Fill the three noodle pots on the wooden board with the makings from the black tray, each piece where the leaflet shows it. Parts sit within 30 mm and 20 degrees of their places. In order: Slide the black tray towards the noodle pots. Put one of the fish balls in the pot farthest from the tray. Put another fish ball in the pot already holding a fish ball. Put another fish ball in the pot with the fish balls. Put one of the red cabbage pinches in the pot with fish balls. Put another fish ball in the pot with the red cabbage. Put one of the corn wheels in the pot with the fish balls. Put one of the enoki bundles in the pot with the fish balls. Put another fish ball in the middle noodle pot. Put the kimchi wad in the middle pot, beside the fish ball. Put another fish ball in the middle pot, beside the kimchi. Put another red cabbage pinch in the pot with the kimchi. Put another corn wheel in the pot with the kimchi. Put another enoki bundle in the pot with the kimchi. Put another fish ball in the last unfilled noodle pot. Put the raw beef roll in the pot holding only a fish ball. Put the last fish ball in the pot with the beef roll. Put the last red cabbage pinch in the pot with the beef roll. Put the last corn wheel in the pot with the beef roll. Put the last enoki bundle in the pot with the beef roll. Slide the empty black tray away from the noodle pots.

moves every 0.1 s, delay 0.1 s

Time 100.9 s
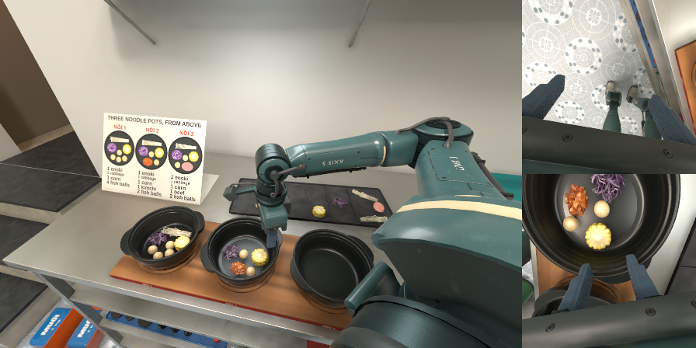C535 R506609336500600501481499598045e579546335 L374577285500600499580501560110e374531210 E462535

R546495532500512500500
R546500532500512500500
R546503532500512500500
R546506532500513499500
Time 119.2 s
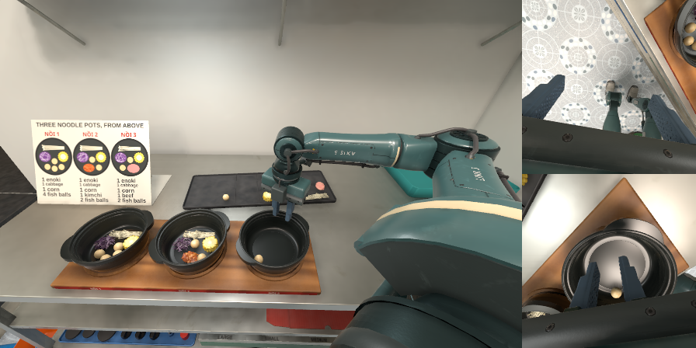C535 R516608352500600499586500449027e588549329 L374577285500600499580501560110e374531210 E462535

R530502544501490499500
R531503543501490500500
R531503543501490500500
R531503544501489500500
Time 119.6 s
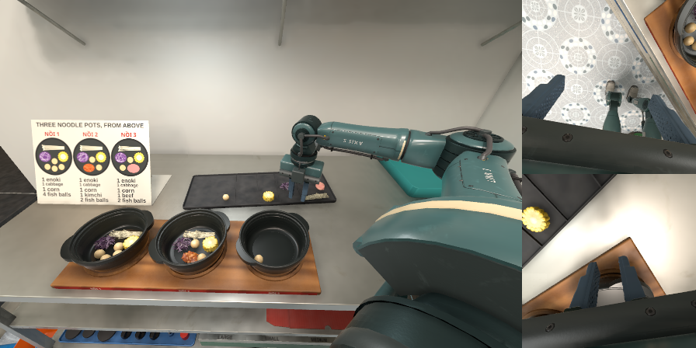C535 R529609371500600499592500462027e590549327 L374577285500600499580501560110e374531210 E462535

R530503544501489499500e493500506
R530503544501490499500e490498508
R530503544501490500500
R531504544501490500500
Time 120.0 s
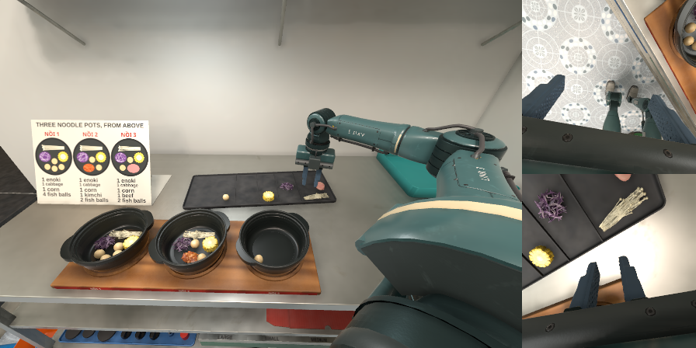C535 R543610389500600499597500476027e588549329 L374577285500600499580501560110e374531210 E462535

R530507544501491499500
R528511542501492499500
R521518532501494499500
R514522521501495499500
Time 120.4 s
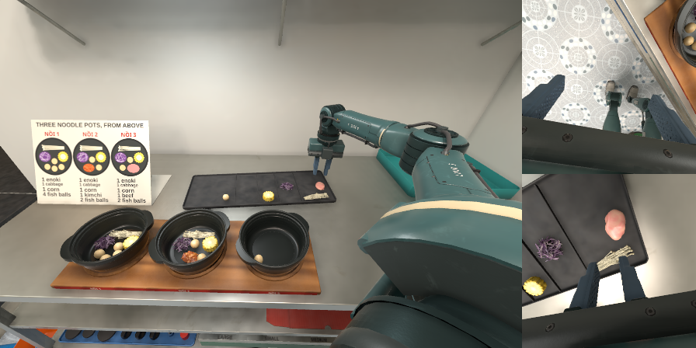C535 R556613407499600499599500489027e577551336 L374577285500600500580501560110e374531210 E462535

R507516511
hold
R499501501
hold
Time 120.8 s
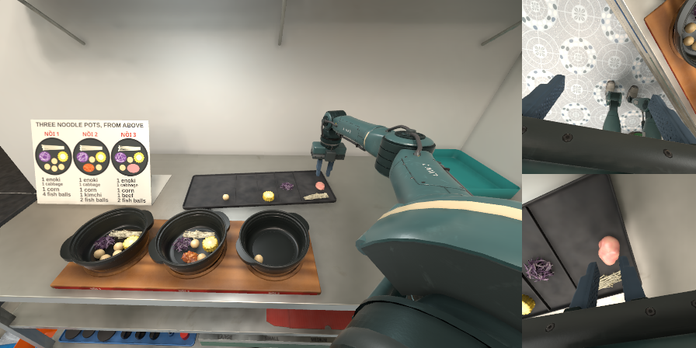C535 R560619413500600499600500493027e570554339 L374577285500600499580501560110e374531210 E462535

hold
hold
hold
hold
R500500501
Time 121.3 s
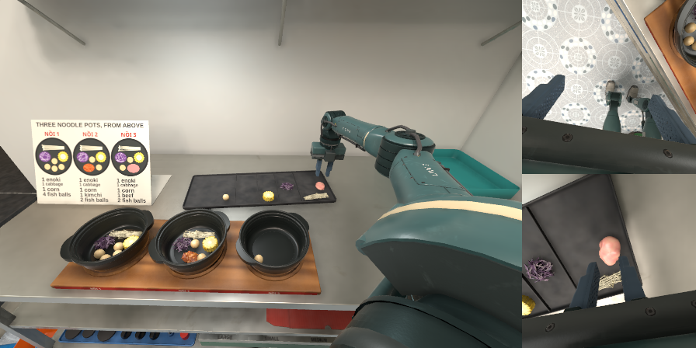C535 R560620413500600500600500493027e570554339 L374577285500600499580501560110e374531210 E462535

hold
hold
hold
R499505496500500500516
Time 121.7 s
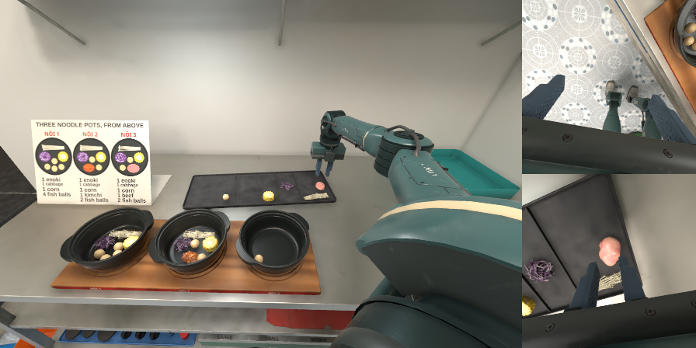C535 R560620413500600500600500493027e569554339 L374577285500600499580501560110e374531210 E462535

R498510493
R498515493501501500500
R499516496
R500516498
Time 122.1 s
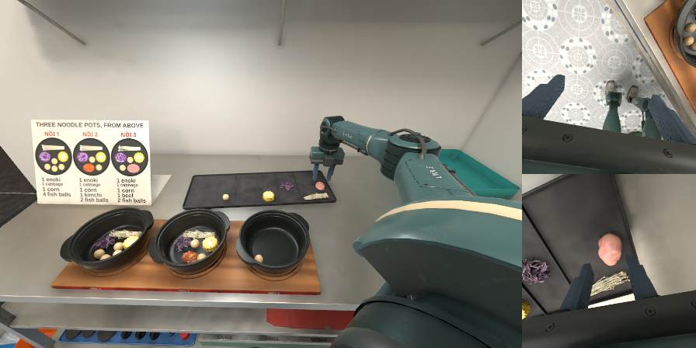C535 R559624411500600501600500493043e572555338 L374577285500600499580501560110e374531210 E462535

R499515499
R499513500
R500511500
R501509500
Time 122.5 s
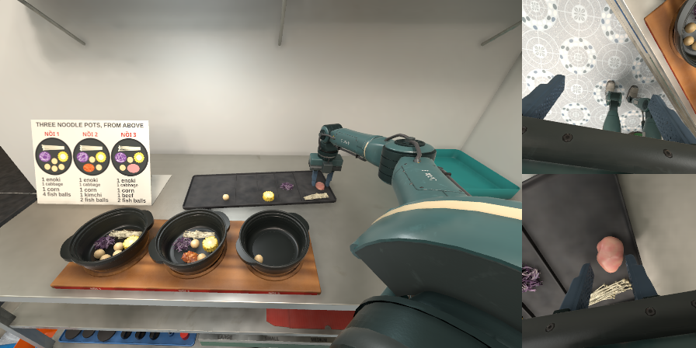C535 R559630410500600500600500493043e571557338 L374577285500600499580501560110e374531210 E462535

R500508501
R499505503
R499503506
R500501506
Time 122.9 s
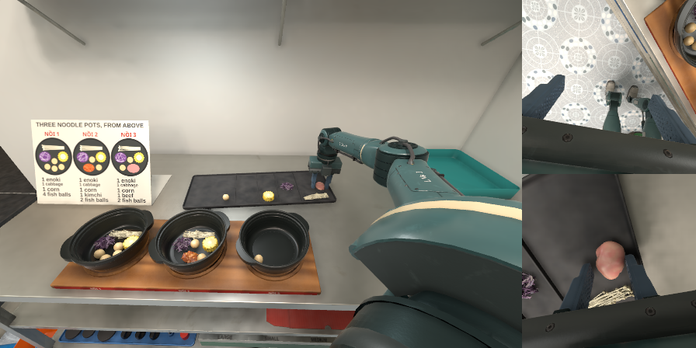C535 R559633411500600500600500493043e569559339 L374577285500600499580501560110e374531210 E462535

R499500505
hold
hold
hold
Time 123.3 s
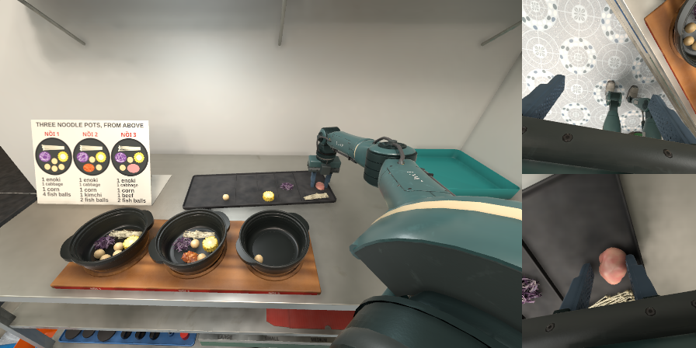C535 R559633413500600500600500493043e565560340 L374577285500600499580501560110e374531210 E462535

R501500500500500500497
R500500500500500500496
R500500500
R500500500500500500497
hold
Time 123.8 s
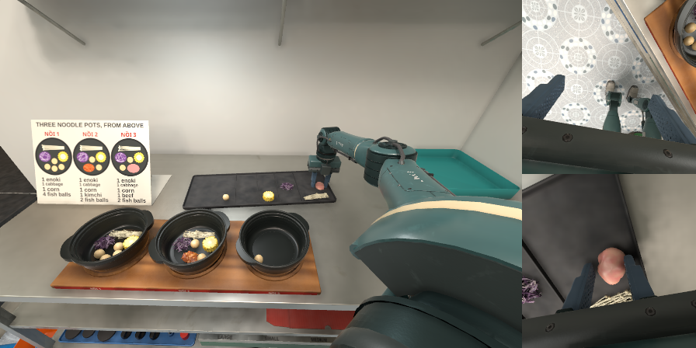C535 R559633413500600500600500493039e565560340 L374577285500600499580501560110e374531210 E462535

R500500500500500500497
hold
R500500500500500500497
hold
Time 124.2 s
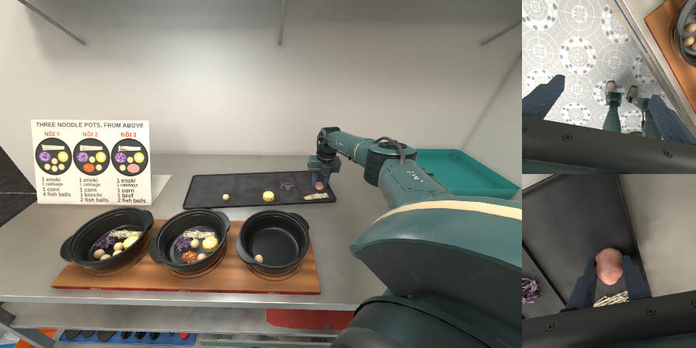C535 R559633413500600500600500493033e565560340 L374577285500600499580501560110e374531210 E462535

hold
hold
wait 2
R500500500500500500497
R499490499500500500496
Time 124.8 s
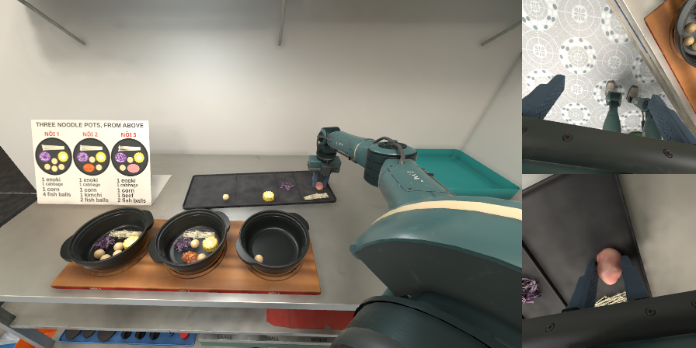C535 R559633413500600500600500492030e565560340 L374577285500600499580501560110e374531210 E462535

R498473497500499500509
R494462489500495500497
R488462478500488500500
R482467467500482500500
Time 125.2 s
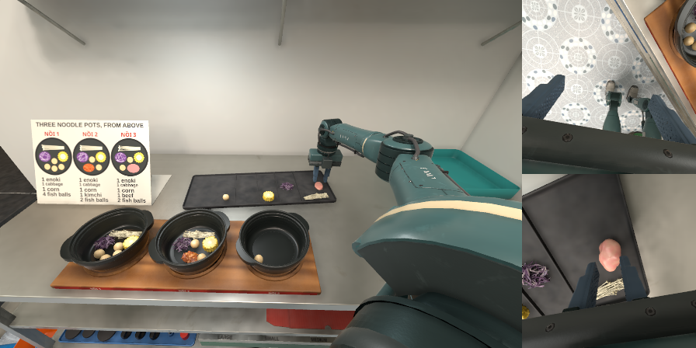C535 R557624411500600501600500496027e572555338 L374577285500600499580501560110e374531210 E462535

R479475462499479500497
R486487474499486500500
R495497490499494501497
R499501499499499501500
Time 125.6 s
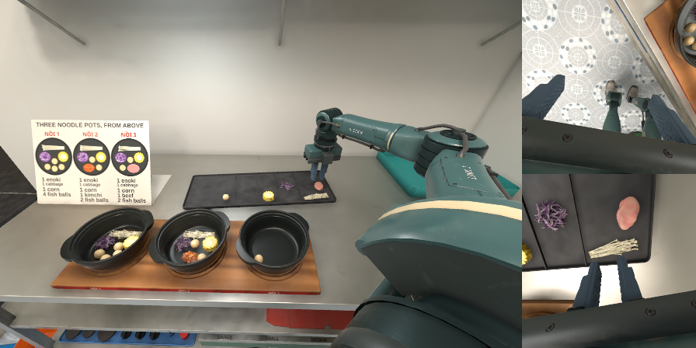C535 R550613398501600501598499520022e585550332 L374577285500600499580501560110e374531210 E462535

R499501500499500500497
hold
R500500500500500500497
hold
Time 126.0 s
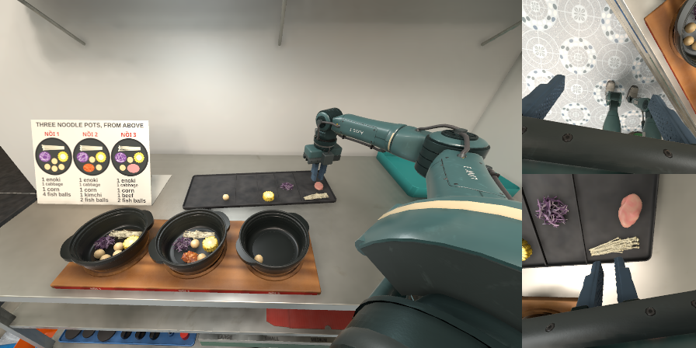C535 R550613398500600500598500521016e585550331 L374577285500600499580501560110e374531210 E462535

R500500500500500500497
hold
R500500500500500500497
R500500500
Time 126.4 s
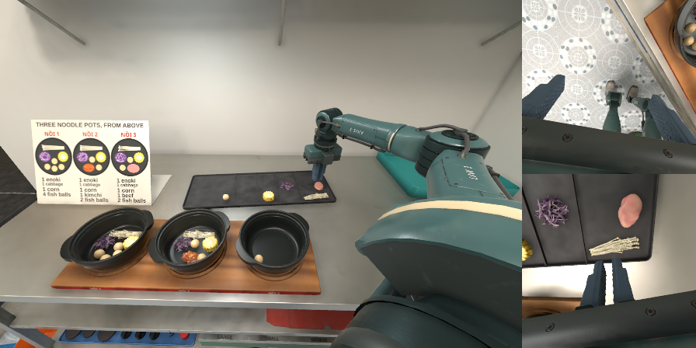C535 R550613398500600500598500521010e585550331 L374577285500600499580501560110e374531210 E462535

R501501501500501500540
R507507512500505500500
R514514525500511500500
R518522532500515500500
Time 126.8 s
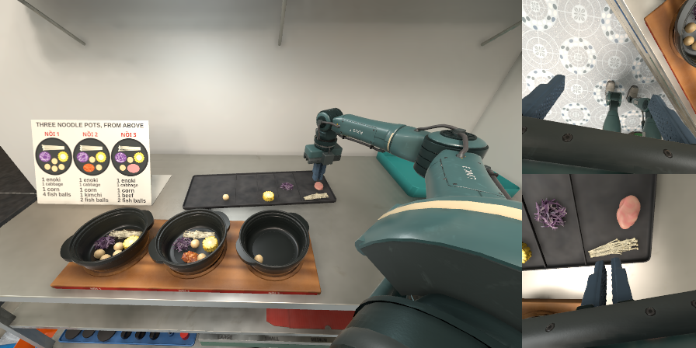C535 R551614400500600500598500518013e583551332 L374577285500600500580501560110e374531210 E462535

R518527532500517500500
R513531523500514500500
R507533513501509500500
R503529506
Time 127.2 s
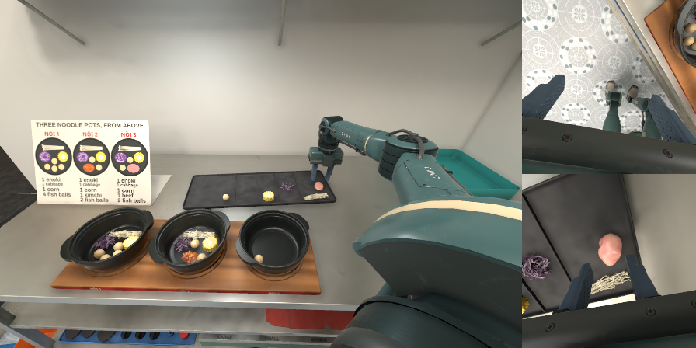C535 R558625411500600499600500496044e570556339 L374577285500600499580501560110e374531210 E462535

R501523502
R500513501500500499500
hold
hold
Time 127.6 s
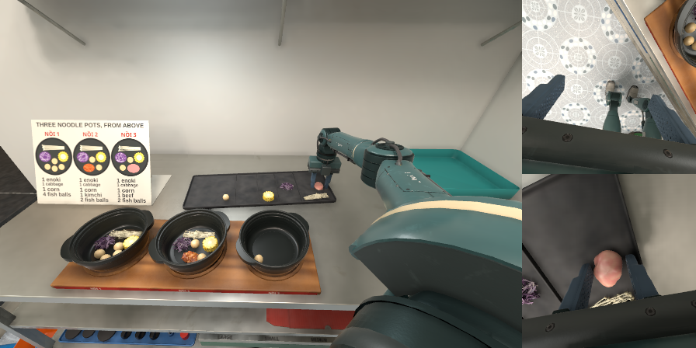C535 R559634413500600500600500493044e563561341 L374577285500600500580500560110e374531210 E462535

R500501500500500500497
R499499500
R499499500501500501497
hold
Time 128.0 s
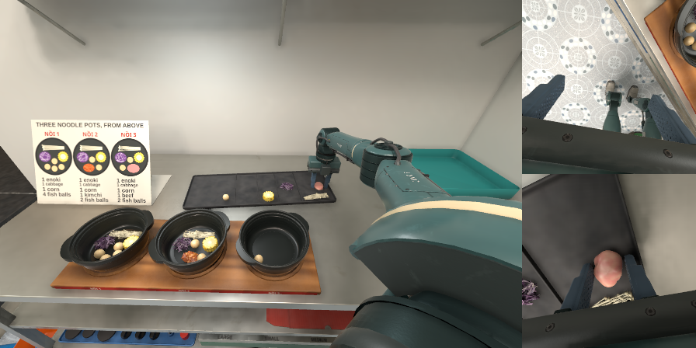C535 R559634413501600500600499493041e563561340 L374577285500600499580501560110e374531210 E462535

R500499500500500500497
hold
R500500500500500500497
hold
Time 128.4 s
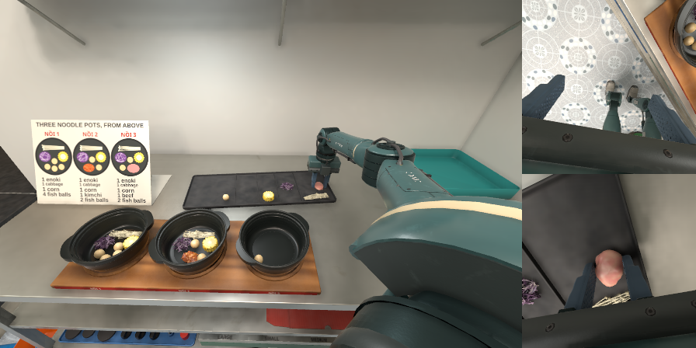C535 R559634413500600500600500492035e564560340 L374577285500600499580501560110e374531210 E462535

R500500500500500500497
hold
R500500500
hold
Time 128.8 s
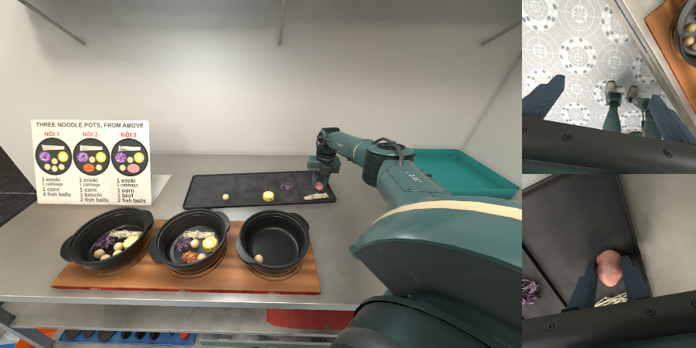C535 R559634413500600500600500492030e564560340 L374577285500600499580501560110e374531210 E462535

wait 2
R500500500500500500497
R501500500500500500496
R501500499500500500509
R501500499500500500497
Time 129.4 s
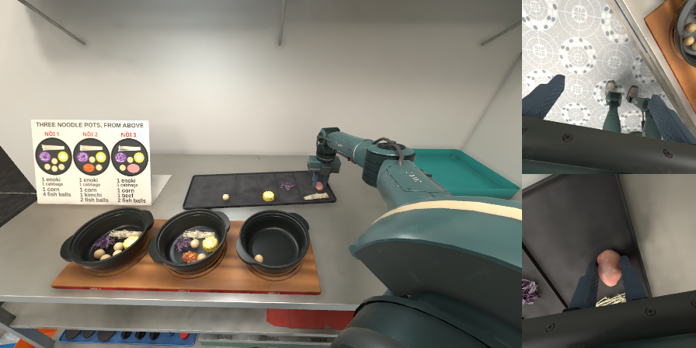C535 R559634413500600500600500492028e565560340 L374577285500600499580501560110e374531210 E462535

R500500500
hold
hold
hold
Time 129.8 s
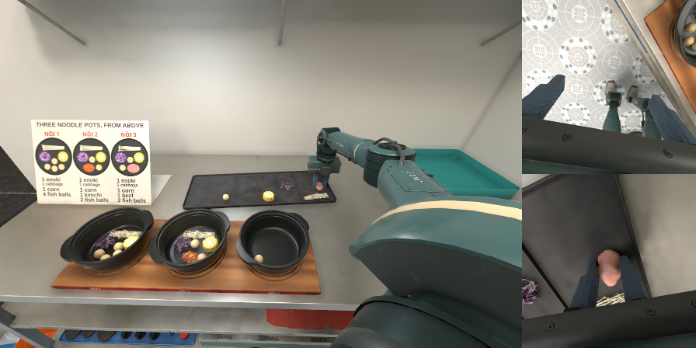C535 R559634413500600500600500492027e565560340 L374577285500600499580501560110e374531210 E462535

R499482498
R496465494500498500500
R491459483500492500500
R485464472499484500500
